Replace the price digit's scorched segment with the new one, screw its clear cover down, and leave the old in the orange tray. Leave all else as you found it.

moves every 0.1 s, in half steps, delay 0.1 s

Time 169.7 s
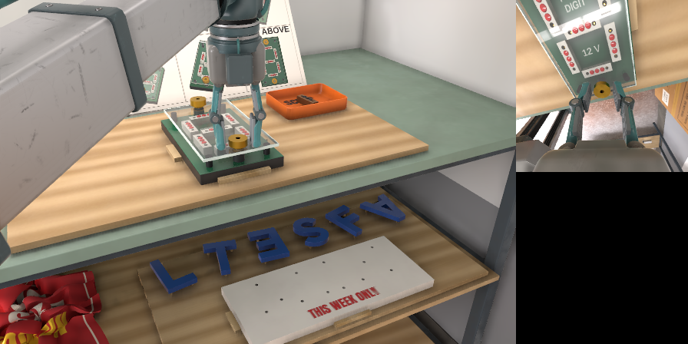C529 R492575400500600500596500528037e483522377

R500500500501350498500
R500500500500350500500
R500500500500350500500
R500500500500350500500
R500500500501350498500
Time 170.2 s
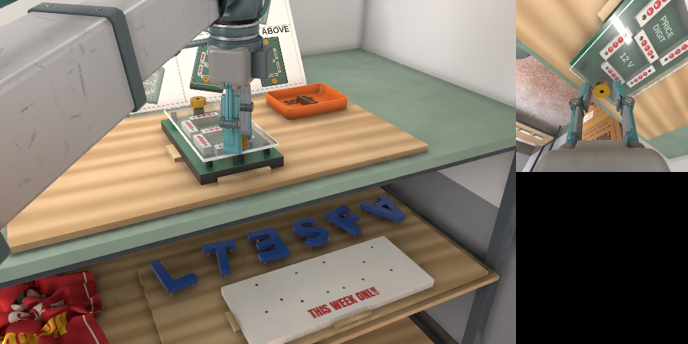C529 R492575400500600500517500598037e483522377

R500500500501350498500
R500500500500366500486
R500500500500448500500
R500500500500544500500
R500500500500614500500
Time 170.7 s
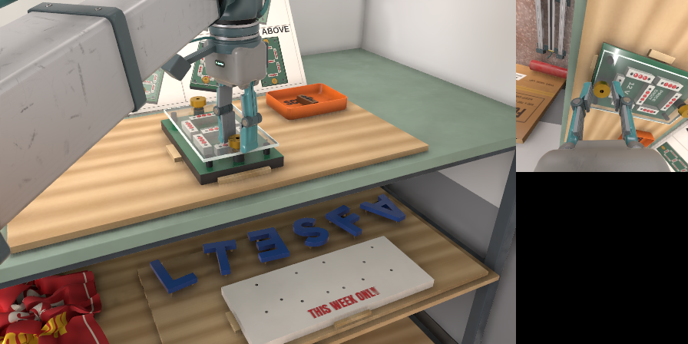C529 R492575400500600500430500572033e483522377

R500500500500642500500
R500500500500648500500
R500500500500650500495
R500500500500650500500
R500500500500650500500
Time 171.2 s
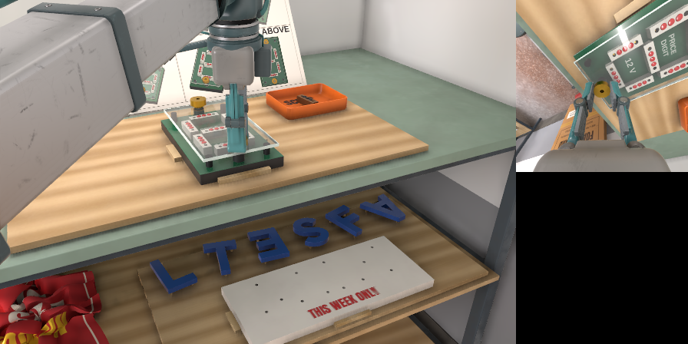C529 R492575400500600500518500598026e482522377

R500500500500650500500
R500500500500650500500
R500500500500650500500
R500500500502652501500
R500500500502652501500
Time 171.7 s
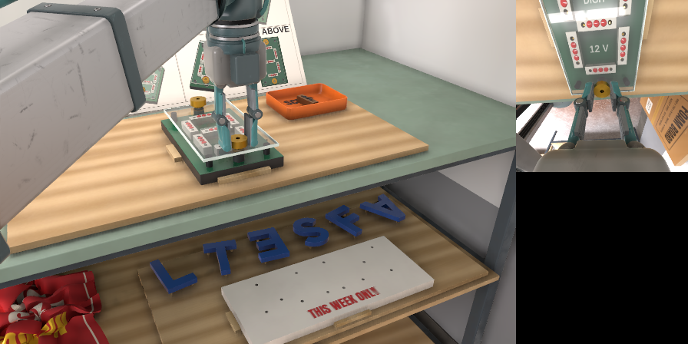C529 R492575400500600500596500527026e482522377

R500500500500650500500
R500500500499650502500
R500500500500650500500
R500500500500652500500
R500500500500642500500
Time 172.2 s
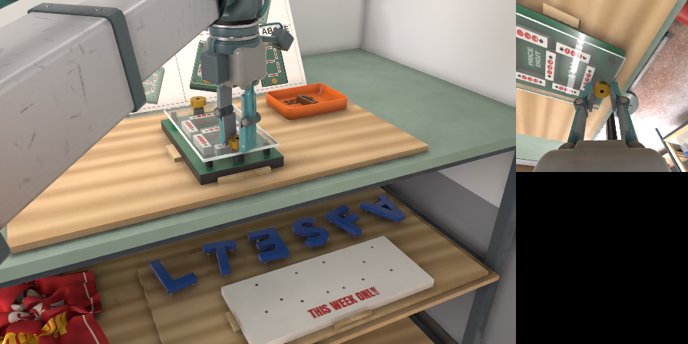C529 R492575400500600500574500433026e482522377

R500500500500602500500
hold
hold
hold
R500500500500504500500
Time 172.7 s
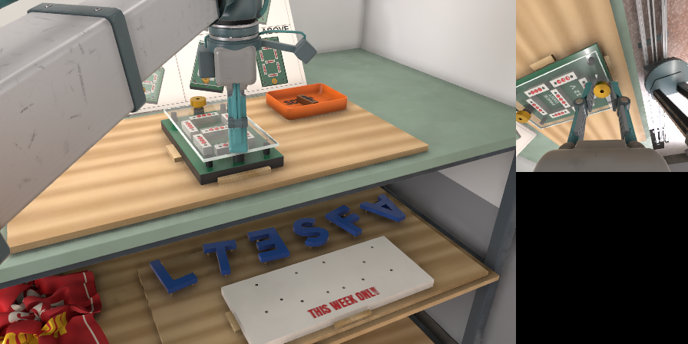C529 R492575400500600500507500400027e482522378

hold
hold
hold
R500500500500540500500
R500500500500578500500
